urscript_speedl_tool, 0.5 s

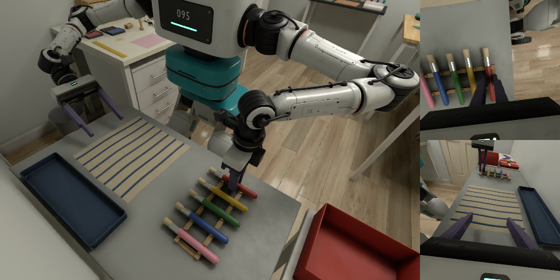R -314 473 520, 68 55 -49, -59 0 -81, 100. L 104 501 329, -1 100 0, 57 0 82, 19. Base. Camera 523, 5 71 70, 100 -6 0

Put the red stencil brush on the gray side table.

speedl(in_tool([0.000, 0.000, 0.000, 0.00, 0.00, 0.00]), a=5) # right
rq_move(56) # right
speedl(in_tool([0.003, -0.001, -0.038, 0.00, 0.00, 0.00]), a=5) # left
rq_move(255) # left
set_base([0.000, 0.000, 0.000])
